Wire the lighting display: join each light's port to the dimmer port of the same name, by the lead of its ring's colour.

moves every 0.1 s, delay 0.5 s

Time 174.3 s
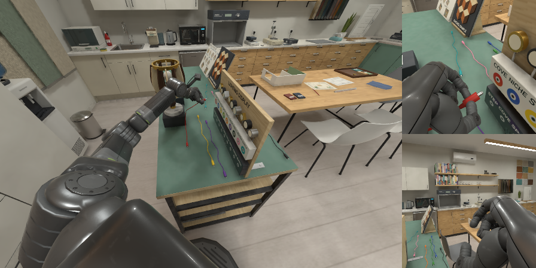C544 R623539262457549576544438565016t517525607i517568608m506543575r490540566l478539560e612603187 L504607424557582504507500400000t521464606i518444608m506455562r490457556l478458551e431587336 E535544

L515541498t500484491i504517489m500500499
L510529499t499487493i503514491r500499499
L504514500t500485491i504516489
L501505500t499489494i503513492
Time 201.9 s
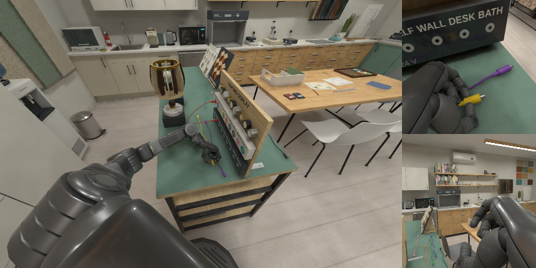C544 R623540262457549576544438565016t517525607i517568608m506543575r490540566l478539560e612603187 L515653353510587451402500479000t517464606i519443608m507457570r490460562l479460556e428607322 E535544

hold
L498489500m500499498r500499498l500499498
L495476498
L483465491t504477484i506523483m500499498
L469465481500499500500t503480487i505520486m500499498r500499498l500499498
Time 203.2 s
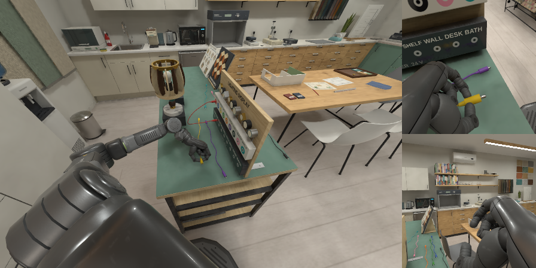C544 R623540262457549576544438565016t517525607i517568608m506543575r490540566l478539560e612603187 L496635342513587453404500472000t517465606i518444609m507455562r490457555l478458550e402590316 E535544

L490495495t502486492i503515491r500499499e492482494
L491496493500499500500t502487493i503513492e492497489
L490495493500499500500e490510482
L489495493500498500500
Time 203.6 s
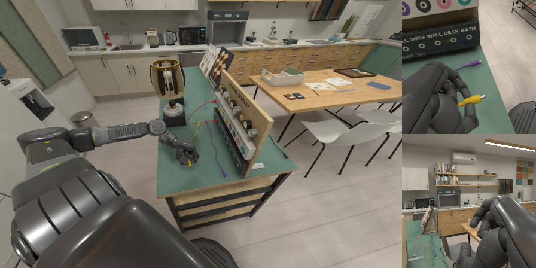C544 R623539262457549576544438565016t517525607i517568608m506543575r490540566l478539560e612603187 L486631336516587453406500467000t517465606i518444609m507455562r489457555l478457551e391569313 E535544

L488495494500498500500m500500501r500501501l500501501
L485493491500497500500
L473487484499496500500
L463483479499495501500e489540436
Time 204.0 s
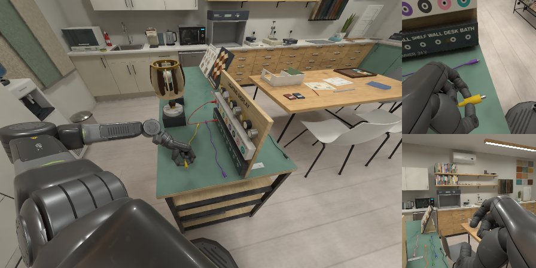C544 R623540262457549576544438565016t517525607i517568608m506543575r490540566l478539560e612603187 L482629333518587453406500465001t517465607i518444609m507455561r490456555l478457550e388567309 E535544

L464484480500496501500t502485492i503515491l501500500e496537442
L474489485t503482489i504517488e501528459
L487494492t503480487i505519486e502513481
Lt503478485i505521484e501504495
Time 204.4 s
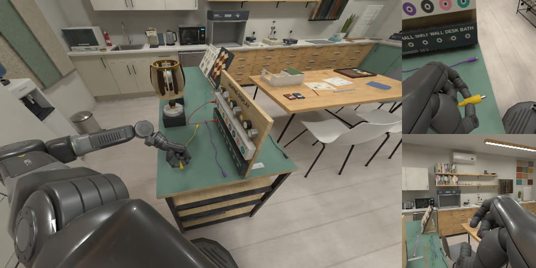C544 R623540262457549576544438565016t517525607i517568608m506543575r490540566l478539560e612603187 L475626329520587454408501461001t517465607i518444609m507455562r490457556l477458550e383576295 E535544

Lt503480487i505519486
Lt502484491i503516490m500500499r500499499l500499499
Lt502487493i503513492l500499500
hold
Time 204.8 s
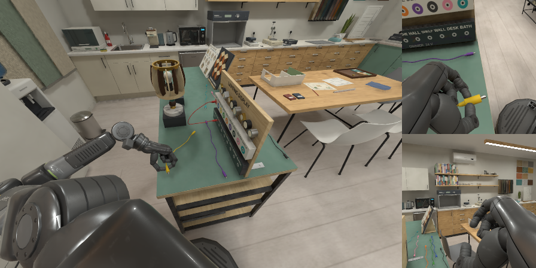C544 R623539262457549576544438565016t517525607i517568608m506543575r490540566l478539560e612603188 L464621323522587455410500457001t518465606i518444608m507455562r490457556l478458550e383588278 E535544

L501500501m500500501l501500501
L502501502
hold
hold
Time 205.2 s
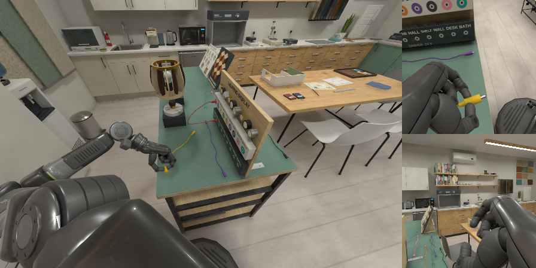C544 R623539262457549576544438565016t517525607i517568608m506543575r490540566l478539560e612603187 L464621323521587455409500458001t518465607i519444609m507455562r490456555l478458550e382588278 E535544

L501499501
hold
hold
B506498501
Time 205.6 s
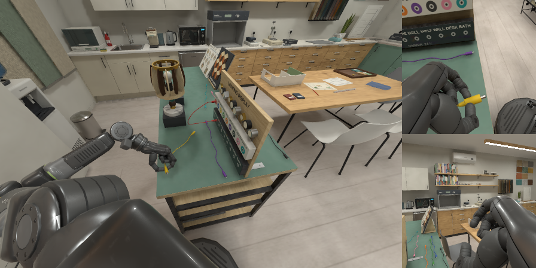C544 R623539262457549576544438565016t517525607i517568608m506543575r490540566l478539560e612603187 L465621323521587455409500458001t518465606i518444609m507455562r490456555l478458551e382587278 E535544

B519494503
B534488505
B544485507
B545485507
B538487506
B525491504
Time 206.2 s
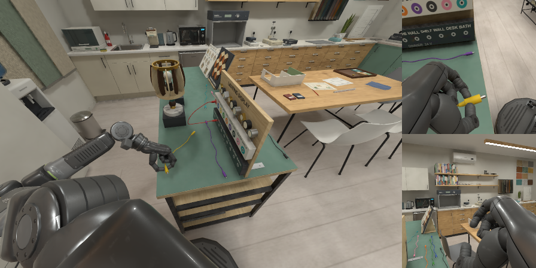C544 R623539262457549576544438565016t517525607i517568608m506543575r490540566l478539560e615603189 L465621324521587455409500458001t518465606i518444609m507455563r490456555l478458551e385587281 E535544

hold
hold
hold
hold
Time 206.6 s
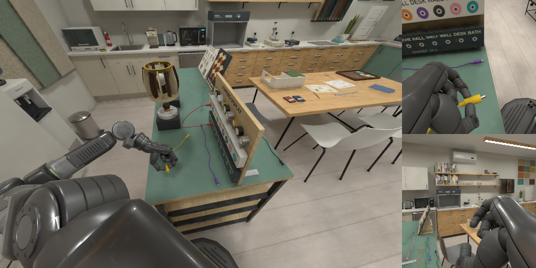C544 R624540263457549576545439565016t517525607i517568608m506543575r490540566l478539560e613603188 L465621324520587455409499458001t518465606i518444609m507455563r490456555l478458551e382587279 E535544

hold
hold
hold
hold
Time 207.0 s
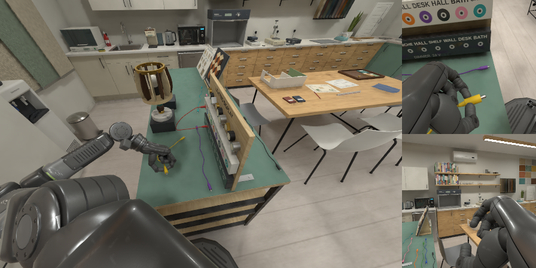C544 R622539262457549576544438565016t517525607i517568608m506543575r490540566l478539560e612603187 L464621323521587455409500458001t518465606i518444609m507455563r490456555l478458551e382588278 E535544

hold
hold
hold
hold
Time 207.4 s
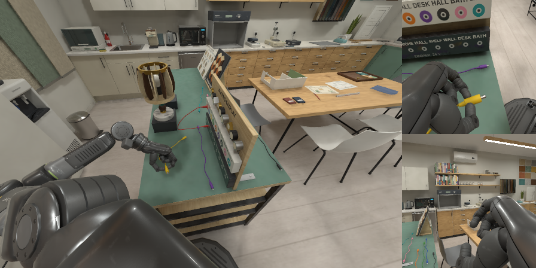C544 R623540263457549576544438565016t517525607i517568608m506543575r490540566l478539560e612603187 L465621324521587455409500458001t518465606i518444609m507455563r490456555l478458551e382587279 E535544

L507502504501496499500
L512505507502491499500
L519508509503486498500
L523510512504483497500
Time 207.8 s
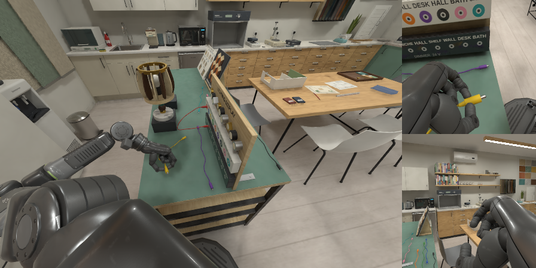C544 R623539262457549576544438565016t517525607i517568608m506543575r490540566l478539560e612603187 L465621323521587455409500458001t518465606i518444609m507455563r490456555l478458551e383587279 E535544

L526514515505481497500t501486492i503514491r500500501
L527517519504481497500t502483490i504516489
L525524524503481497500t502481488i504519487
L523531530503482497500t503478486i505521485
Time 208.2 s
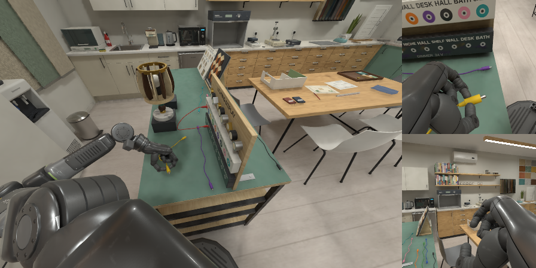C544 R623540262457549576544438565016t517525607i517568608m506543575r490540566l478539560e612603187 L468623325525587458413501451001t518465606i518444609m507455563r490456555l478458551e383589277 E535544

L521532537503482497500t503476484i505522483
L521527543502481496500t504474481i506524480
L521520546503480495500
L522515547503480496500t504474482
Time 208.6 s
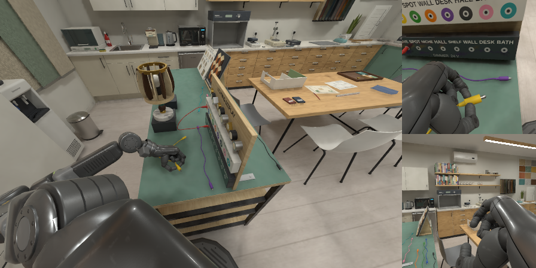C544 R623539262457549576544438565016t517525607i517568608m506543575r490540566l478539560e612603187 L478629332537588470428508431001t518465606i518444609m507455563r490456556l478458551e385594278 E535544

L521509549503480497500
L519505552501480498500
L514500555498481500500
L510496556495482501500
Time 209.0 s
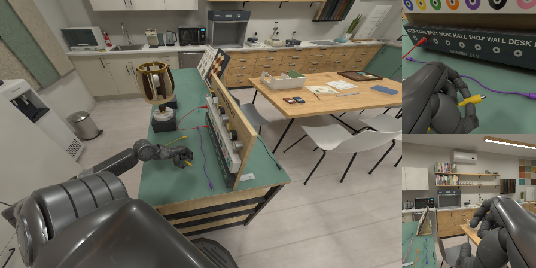C544 R623539262457549576544438565016t517525607i517568608m506543575r490540566l478539560e612603187 L487640346548586483447513416000t518465606i518444608m507455563r490456556l478458551e394606282 E535544

L504491558492483502500
L501488557490485503500
L497484557488486504500
L495483557486487503500
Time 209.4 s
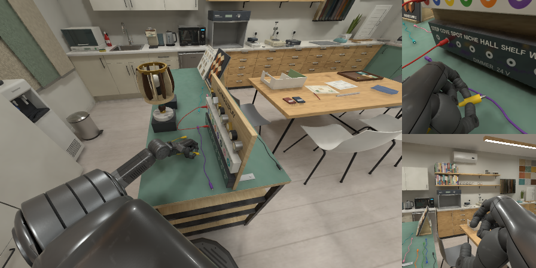C544 R623540262457549576544438565016t517525607i517568608m506543575r490540566l478539560e612603187 L495643366554584499471517406000t518465606i518444609m507455563r490456556l478458551e411619288 E535544

L494484556486488502500
L496485556485488502500
L499493554486488501500
L503502549488489501500
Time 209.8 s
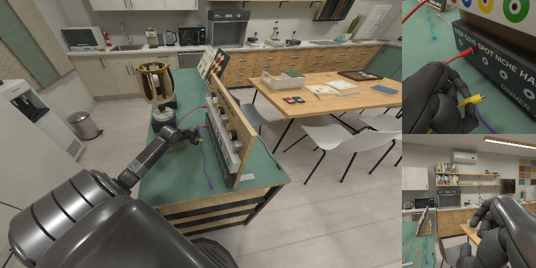C544 R623540262457549576544438565016t517525607i517568608m506543575r490540566l478539560e612603187 L496640388551586500492505400000t518465606i518444609m507455563r490456556l478458551e426619305 E535544

L506513531493493501500
L507518514
L504515502500499500500
Lt503478485i505522484r500500499
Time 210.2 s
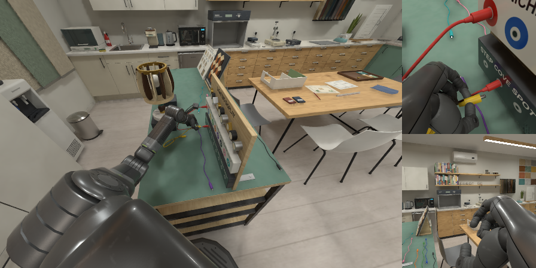C544 R623540262457549576544438565016t517525607i517568608m506543575r490540566l478539560e612603187 L495634410549586490508484402000t518465606i518444609m507455563r490456556l478458551e440609325 E535544

Lt502482489i504518488m500499498r500500498l500500499
L500499499t501486492i503514491
Lt501487493i503513492m500500499
Lm500501501
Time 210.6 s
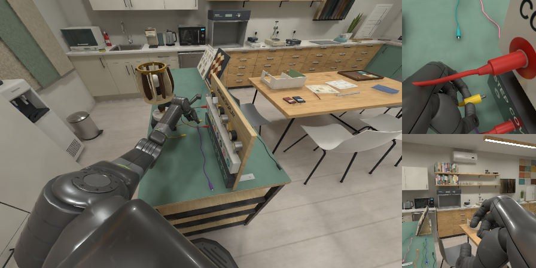C544 R623540262457549576544438565016t517525607i517568608m506543575r490540566l478539560e612603186 L497640420549586486516475404000t518465606i518444609m507455563r490456556l478458551e448604330 E535544

hold
hold
L501498500500500501500r500500501l500500501
L504496500500500503500
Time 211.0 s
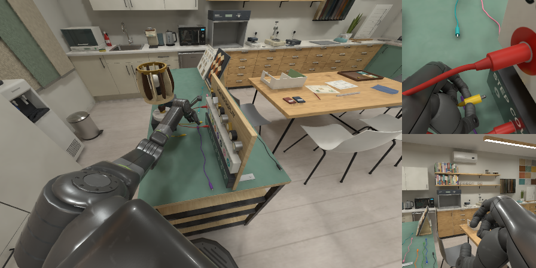C544 R623540262457549576544438565016t517525607i517568608m506543575r490540566l478539560e612603187 L497640421550586487517476404001t517465607i519444609m507454561r490456555l478458550e448604330 E535544

L505495501
L506496501
L506498501
L507499500
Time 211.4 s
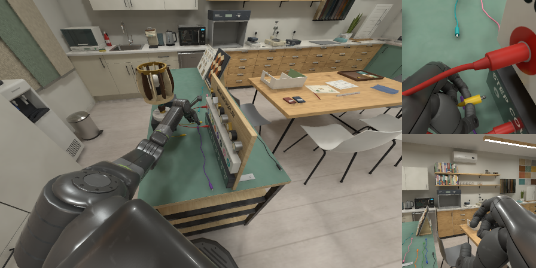C544 R623540262457549576544438565016t517525607i517568608m506543575r490540566l478539560e612603187 L497640420550586487517476404001t517465607i518444609m507455562r490456555l478458550e449604330 E535544

L506499500
L506499500
L505498500
L505499500500499500500
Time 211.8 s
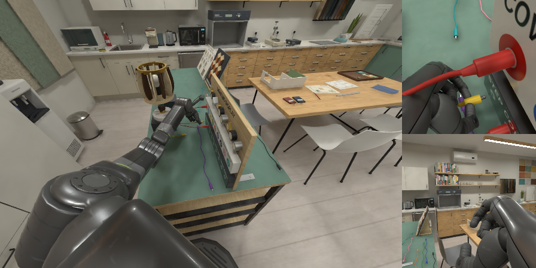C544 R623540262457549576544438565016t517525607i517568608m506543575r490540566l478539560e612603187 L499639421548587487517476404001t517465607i518444609m507455562r490456556l478458551e451603331 E535544

L506499499t503484491i504515490
L507499499t504482489i504518488
Lt504480487i504520486
Lt505477485i505522484
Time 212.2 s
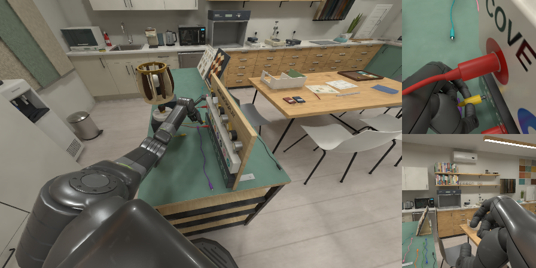C544 R623540262457549576544438565016t517525607i517568608m506543575r490540566l478539560e612603187 L502639421547587487518476405001t517465606i518444609m507455562r490456556l478458551e452602332 E535544

Lt505475483i506523482
Lt505474482i505524480
Li506524480
L507499498500500500500
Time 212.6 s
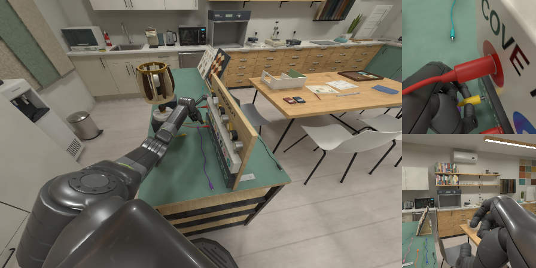C544 R623539262457549576544438565016t517525607i517568608m506543575r490540566l478539560e612603187 L503639421547587487519476405000t516465606i518444609m507455562r490456556l478458551e454602332 E535544

L510499497500498500500
L512498497
L514498497500498500500
L515497497
